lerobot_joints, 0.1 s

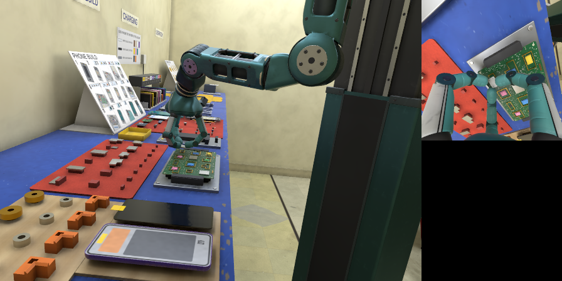R joints 51 -6 100 -24 -61 -142, 250 -276 36, 0 0 -100, -10 99 0, 16, tips 0 -17 136, 14 8 137, -14 8 136. Torso joints 813. Base. Camera 474 457 262, -38 -89 -25, -93 37 9
{"j1.pos": 51.3, "j2.pos": -5.9, "j3.pos": 99.9, "j4.pos": -23.7, "j5.pos": -61.1, "j6.pos": -141.8, "grip.pos": 11, "thumb_x.pos": 0.0, "thumb_y.pos": -16.9, "thumb_z.pos": 136.3, "index_x.pos": 13.7, "index_y.pos": 7.9, "index_z.pos": 136.8, "middle_x.pos": -14.5, "middle_y.pos": 8.4, "middle_z.pos": 136.3, "t1.pos": 812.5, "forward.pos": 0.0, "left.pos": 0.0, "turn_left.pos": 0.0}

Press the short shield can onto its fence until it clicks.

{"j1.pos": 51.3, "j2.pos": -6.0, "j3.pos": 99.8, "j4.pos": -23.7, "j5.pos": -60.8, "j6.pos": -141.8, "grip.pos": 1, "thumb_x.pos": 0.0, "thumb_y.pos": -14.0, "thumb_z.pos": 134.4, "index_x.pos": 10.7, "index_y.pos": 4.9, "index_z.pos": 134.7, "middle_x.pos": -10.5, "middle_y.pos": 4.4, "middle_z.pos": 133.3, "t1.pos": 812.5, "forward.pos": 0.0, "left.pos": 0.0, "turn_left.pos": 0.0}
